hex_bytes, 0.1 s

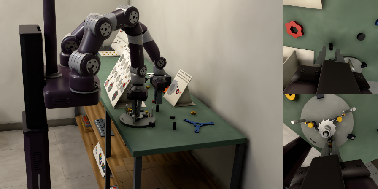R 2 689 1645, 0 100 1, 98 1 -21, 13. L 117 692 1828, 1 100 0, 22 0 -97, 32. Base. Camera 756, 1 34 94, 100 -4 0

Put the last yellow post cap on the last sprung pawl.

800800800800800800FFF800800800800800800A8D800800800
